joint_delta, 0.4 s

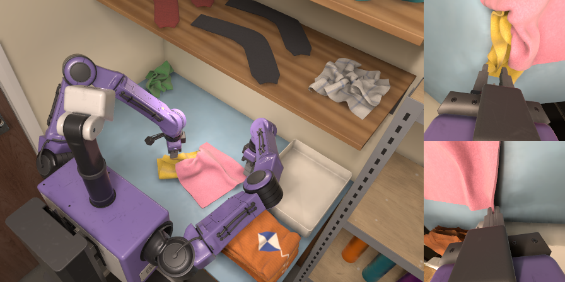R joints 107 19 50 64 -20 -98 -26, 570 -161 37, -26 1 -97, 96 -5 -26, 3. L joints 144 13 38 116 -38 -61 42, 437 108 85, 11 14 -98, -63 -75 -18, 28. Torso joints 641. Base. Camera -197 -507 1189, 53 37 -76, 61 -79 4

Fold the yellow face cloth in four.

R500500500499501499500499 L457463474486468551546481 B500500500
